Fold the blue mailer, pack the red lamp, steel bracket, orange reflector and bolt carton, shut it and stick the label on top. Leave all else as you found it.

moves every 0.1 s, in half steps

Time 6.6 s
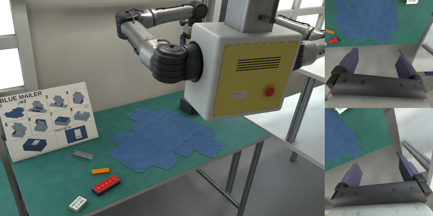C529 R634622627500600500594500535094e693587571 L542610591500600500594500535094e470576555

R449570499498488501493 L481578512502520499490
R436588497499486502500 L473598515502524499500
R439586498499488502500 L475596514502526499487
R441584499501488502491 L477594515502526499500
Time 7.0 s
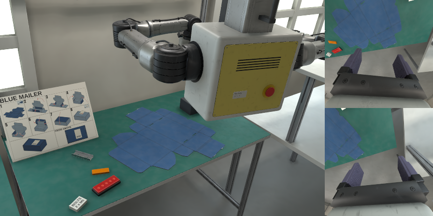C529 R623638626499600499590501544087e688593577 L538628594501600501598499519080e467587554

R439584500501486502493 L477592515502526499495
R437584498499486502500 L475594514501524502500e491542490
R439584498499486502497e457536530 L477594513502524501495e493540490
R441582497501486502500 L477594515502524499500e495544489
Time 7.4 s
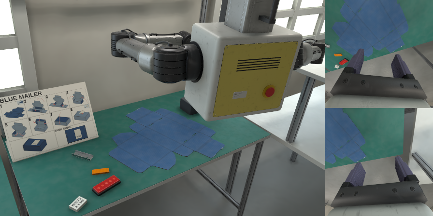C529 R610656626498600498585503552077e679601583 L533648597500600502600500501070e465597552

R439584498501486502496 L477594515502526499495e496546489
R439584498499488502500 L475594514502526499500e498546488
R439584498499488502497 L475594514502524499495e503542491
R441584497500486500500 L477594515502524499500
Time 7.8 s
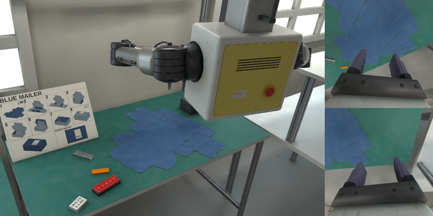C529 R597674626497600497580504560070e668611588 L528669600501600502598499482060e465607549

R439584500500486500496 L477592515502524499495
R439584498501488502500 L477592515502524499500
R439582498499488502497 L477592515502524499495
R441582497499486502500 L477594513502526499500
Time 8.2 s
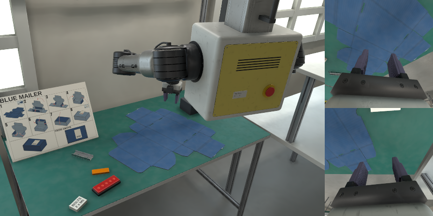C529 R584692625497600496573505568063e654621591 L523689604502600503594499465050e467617547

R441584499501486502496 L477594513502526499495
R439584498501486502500e425542502 L477594515502524501500e530540495
R439584498501486502497e420540499 L477592515502524501495e537540497
R439582500501488502500 L477592515502524499500e543544495
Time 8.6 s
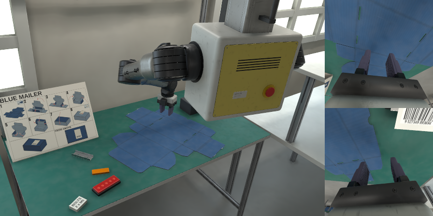C529 R571711625496600495566506575056e638631591 L518709607502600503585500448040e474626546

R445578498501488502500 L479586513502522499500e546544494
R465550496 L488556508502514499500
R489516499500498500500
hold
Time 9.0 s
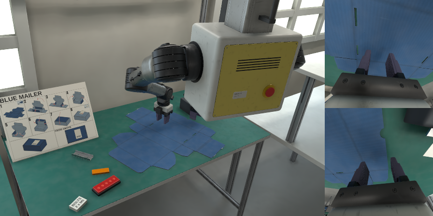C529 R563721624496600494561507579056e626636589 L515721608503600504579500439040e481632545

hold
R498522499 L500524500
R496542499 L498548501
R496548495 L502554499
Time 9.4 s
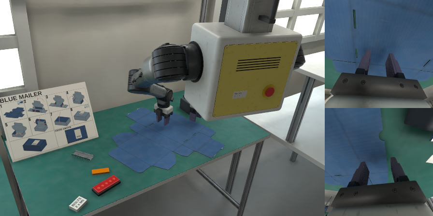C529 R563726624496600494561507579056e624639588 L515726609503600504579500439040e485635545

R499540498 L501546502
R498530499 L501534504
R495522497 L499524502
R488512487 L500518500502502499500
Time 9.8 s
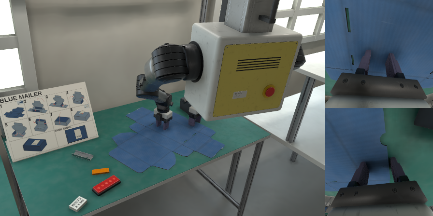C529 R562732624496600494561507579056e619642586 L515732609503600503579500439039e493639544

R485506479
R485504477
R488500483
R489496485
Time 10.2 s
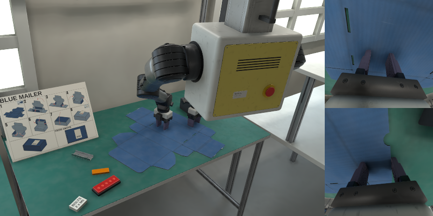C529 R561733623497600496562505579059e619642585 L515732609502600502579500439039e493639544

R490490486
R490486486
R489486485
R489484485
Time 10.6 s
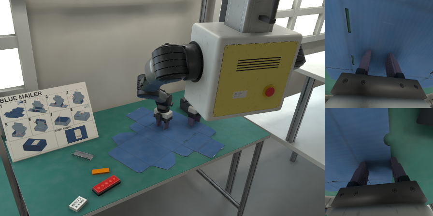C529 R561730622497600496562505579058e621641586 L515732609502600502579500439039e493639544

R488480483
R486476481
R486474481
R483472480494498506500
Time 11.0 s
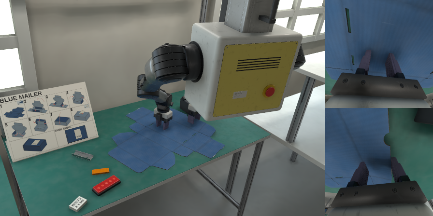C529 R560725621497600496562505578058e624640587 L515732609502600502579500439039e493639544

R484474482490498509492e511488507
R496488495479498515500
R508504512471498521486
R521518527470500524500
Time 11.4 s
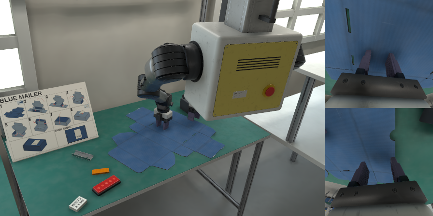C529 R560723621488598483560521577052e624639588 L515732609502600503579500439039e494639544

R527520534472500523486
R520522523474500523500
R511520515477500520500
R508518506481500514500
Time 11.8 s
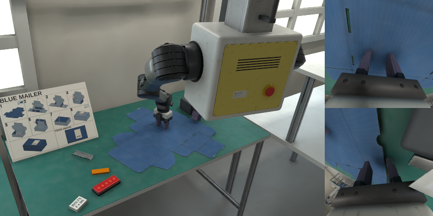C529 R564727626472589464555545570038e614642585 L515732609502600503579500439039e494639544

R505510503490500507500
hold
hold
hold
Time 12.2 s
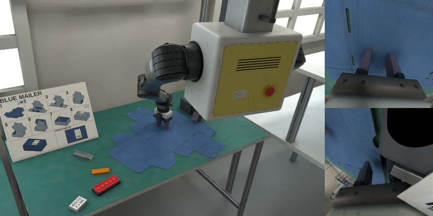C529 R564729627469587462554549568038e608642584 L515732609502600503579500439039e494639544

R496498489
R490496480498500499500
R487484479
R493470485
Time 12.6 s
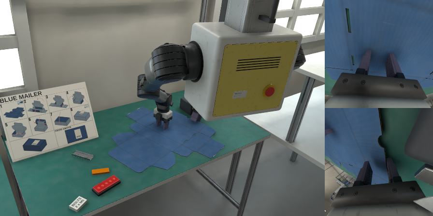C529 R562728624469587462554550568038e614643584 L515732609502600503579500439039e494639544

R488462481
R481462472
R471466459502498499500e542490508
R461472449503500497500
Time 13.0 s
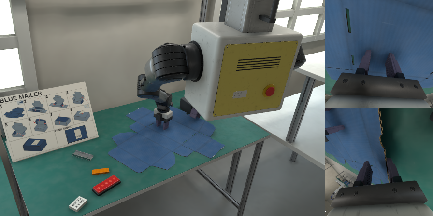C529 R559720620470588462554548569039e624641586 L515732609502600502579500439039e493639544

R458478446506500494500
R458486446508500493500
R461494449510500493500
R461502447510500493500
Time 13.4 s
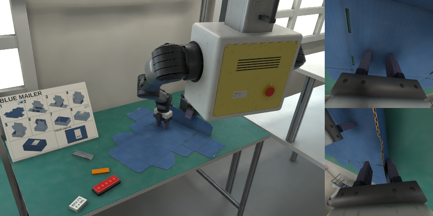C529 R552716610475592469557540572039e627640587 L515732609502600502579500439039e493639544

R461514447510500493500
R464524452508500493500
R471532461506500494500
R477534467
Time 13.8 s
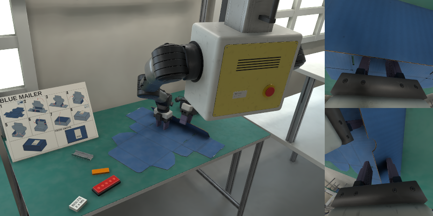C529 R544720601480595475559532574038e623642585 L515732609502600503579500439039e494639544

R484534476501500498500
R488530483
R499510496
R512490511
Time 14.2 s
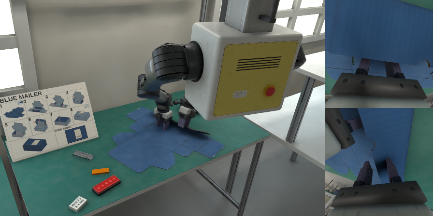C529 R543722600482595476560530574038e621643584 L515732609502600502579500439039e494639544

R525476526501500502500
R535470538502500499493e527474519
R538480543505500496500
R537496545508500493472
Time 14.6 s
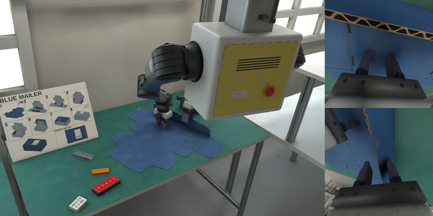C529 R549717606483596478560528575038e625639587 L515732609502600503579500439039e494639544

R533510540512500490500
R527518534515500489470 L501514498
R516514518510500493500 L501500498
R506506506503500497480 L501484498
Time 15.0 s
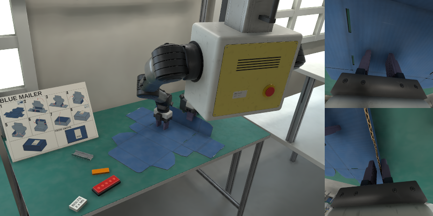C529 R554720613489598486561518577011e626638588 L515732609503600503579500439040e492639544

L501468498502502499500
L498462501
L499476502
hold
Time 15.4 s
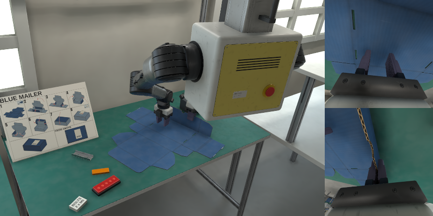C529 R554720614489598486561518577003e626638588 L515726609503600504578501438040e485636544

L501500498
hold
hold
hold
hold
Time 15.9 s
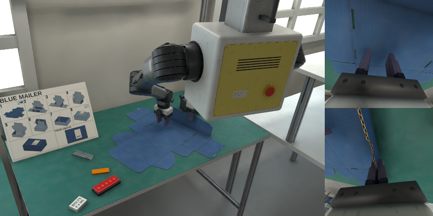C529 R554720613489598486561518577003e625638588 L515726609503600504578500438040e485635544

hold
R499502498
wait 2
R501502496 L500458500e465470509
R505502488500506500500 L499416498e436446511
R514502462500518500500 L492400494500496500500e428440505
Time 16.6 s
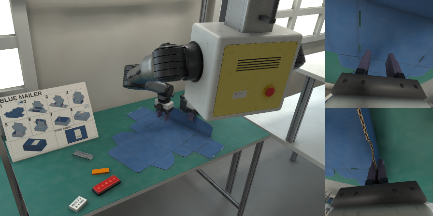C529 R555720612489598487564517575003e627639588 L515714609503600505579501438040e478630546

R527502431500534500500 L492412480499492498500
R536504407500542500500 L486430460498484499500
R534502400500542500500 L474444443498476501500
R525502396500542500500e559520467 L463460426498468501500
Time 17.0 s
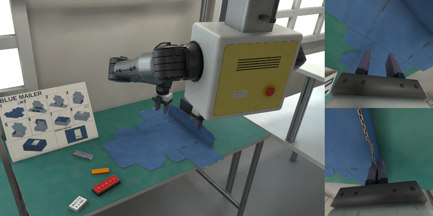C529 R562720593486599491584517552003e640641583 L511700600502600505586500450040e463621542

R517502392501540502500e548524464 L458472410496462499500
R509502393499538502500e536530460 L456478405496460499500
R500504391498538501500e521536454 L456478405496460501500
R488504393500540500500e506544452 L456478405496458501500
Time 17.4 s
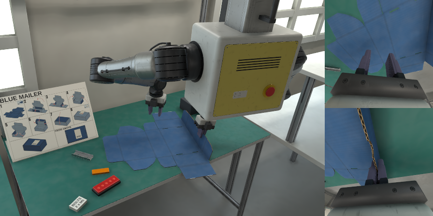C529 R563720570483598495595517525003e649647575 L502695581501600503597500477040e447618530

R480502393500540500500 L456478405498458501500
R475502399500540500500 L456478403498460499500e439486424
R471502406500542500500 L456478405496460499500
R473502425500544500500 L457478408496460501500
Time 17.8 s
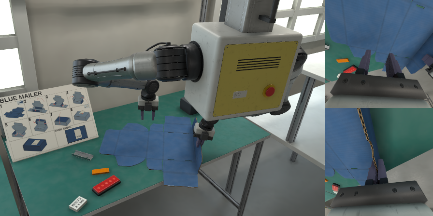C529 R558720550483598501598518494003e646658563 L493690560501600502600499507040e434615514

R475502439500546500500 L457478407498460501500
R477502451500546500500 L459478406498460501500
R476502461500546500500e475532451 L459480414496462501500
R475502474500546500500e474526458 L475488447498476501500
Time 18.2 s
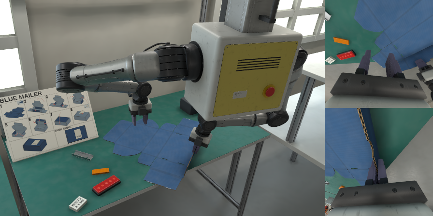C529 R553720540484598507590518461003e642666550 L484685542499600500594500534040e425612495

R475502487500546500500 L492496481
R475502495500546500500
R475502501500546500500
R476502505500546500500
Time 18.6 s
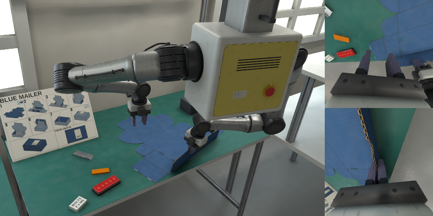C529 R548720538487598512572518432003e636671541 L484685541500600500594500535040e424611493

R478502509500542500500e473514473
R486502509500528500500e482506489
Re493502498
hold
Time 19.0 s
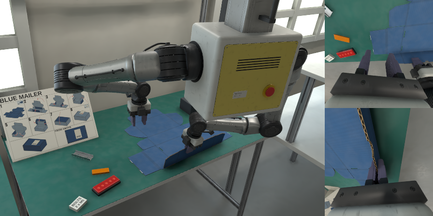C529 R545720540489598514560518422003e632673537 L484685541500600500594500535040e424611493

hold
R502502501500500500510
R502500499502500501519
R502498499503500503500 L500500500
R501488498503500503521
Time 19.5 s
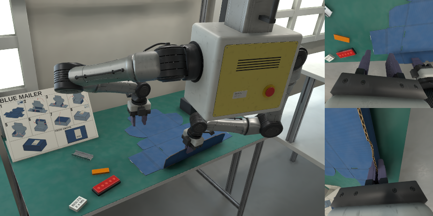C529 R546720540488598516559520422006e633673537 L484685541500600500594500535040e424611493

R506460492505498503500
R512436486505494503511 L504502499500502500497
R525436494508474498500e523488528 L520508498501510502500
R538452507508450493503e532476557 L539514497501520504500
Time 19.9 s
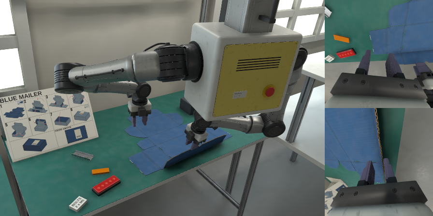C529 R548709537485597518565523428026e636672539 L485686540499600500595501532037e424612494

R551470524510428486500e541462579 L554518498504530507500
R557484529511412482500e546450588 L565522495506538506500
R558492532513404481500e546442590 L571526493506540506500
R558492532511404482505e545438585 L571524493505540509496e542534562
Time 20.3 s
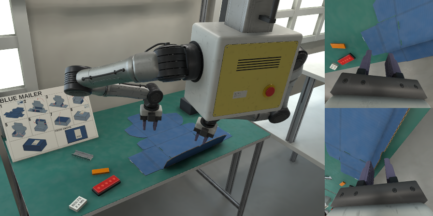C529 R560705543485597518596518481029e645662557 L498690539495600505600505508037e430619504

R560492532511404480500e542434577 L570524495505540509500e547534563
R560494532511406480503e540430569 L570524495505540509500e552534559
R558498532511404482500e540430561 L569524493505540509500e555536556
R558500532511404482503e538430555 L571524493505540509497e561536557
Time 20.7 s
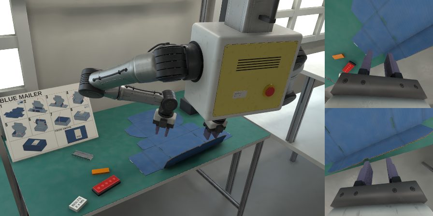C529 R572703550487598517587504549037e654648572 L513696538490599511597512478033e441626517

R558504532511404482500e537430547 L571524493504540511500e567534555
R558508532509404483503e535430539 L569524493502538512500e571532554
R560512532509404483500e533432534 L569524493502538512500e575528552
R560514532510404484500e530436529 L569524493502538512500e580526549
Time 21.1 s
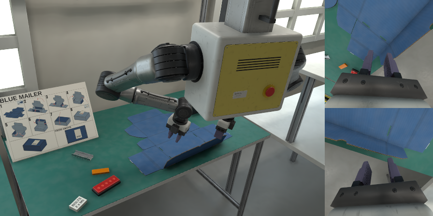C529 R585705557488598515533490594043e662633580 L528701537486598516585520452030e456633528

R557514531510404484500e527438525 L571522493502538512500e583524546
R558514532510404484505e522440523 L571524493502538512496
R558514532509404483500 L570524495502538514500
R555514529510410484500e526458504 L565522495502536512500
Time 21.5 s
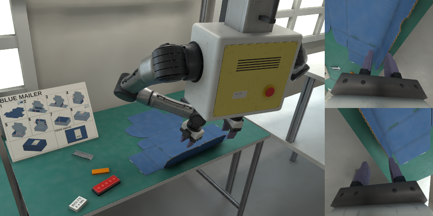C529 R597708564489598514462483591048e667620585 L543706536482596522566529430029e474638538

R535508519505444490500e523480493 L543512495500522508500
R512502505501480496500 L514504498501508502500
hold
hold
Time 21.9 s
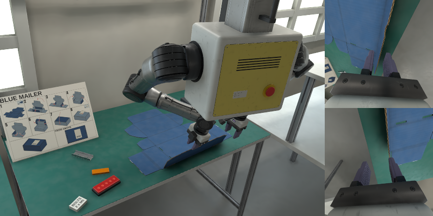C529 R602709566489599513440483578048e670617584 L548708535481595525557531424026e481639540

R502500499
hold
hold
hold
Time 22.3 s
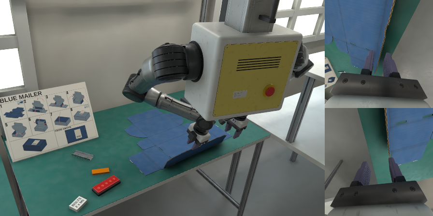C529 R602709566490599513440483578048e670617584 L549708535481595525558531424026e481639540

hold
L497526505502500501494
L493552511504500505488
L491564511506500505500
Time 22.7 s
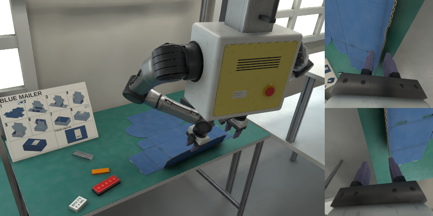C529 R602709566490599513440483579048e670617584 L548713537480594526557533425023e482641538

L493558511505500503500
L494536508e508508498
Le505500503
hold
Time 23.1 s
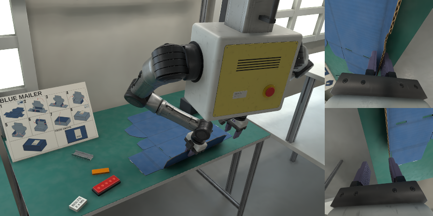C529 R602709566490599513440483579048e670617584 L547721538478593528557535426014e483644537

L499500498500500500486
L499500498
hold
hold
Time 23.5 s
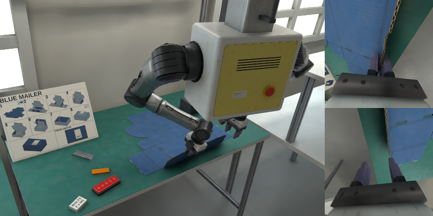C529 R602709566490599513440483579048e670617584 L547721538478593528557535426004e483644537

hold
hold
L499500502
L497498505492500494500
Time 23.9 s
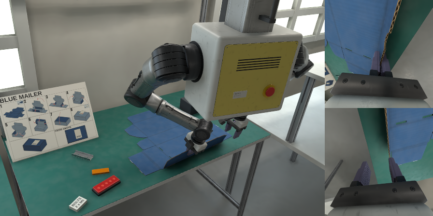C529 R602709566490599513440483579048e670617584 L547721538479594528557535425002e483644537

L494498508484500488500
L492498509481500485500
L494498508481500485500
L495498506
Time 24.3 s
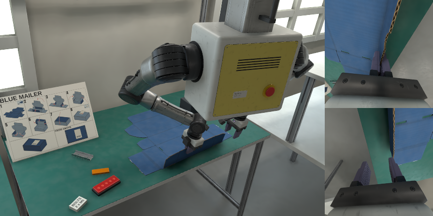C529 R602709566490599513440483579048e670617584 L545720540489598515559518422002e477641537

L499500502497500497500
hold
hold
R497536505
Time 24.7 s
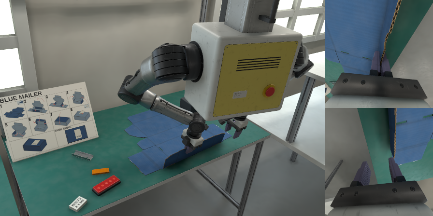C529 R602709566490599513440483579048e670617584 L545720540489598514559518422002e476640537

R491568511
R481564520
R474538531
R466512538
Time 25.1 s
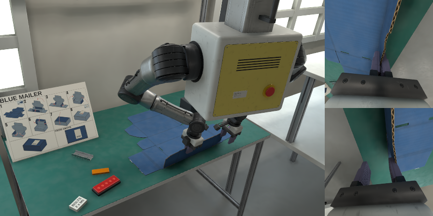C529 R598720571489598513440483578047e663624585 L545720540489598514560518422002e476640537

R457498536
R443498526e447506525
R436500511501502498493e440512523
R436502490e440520516
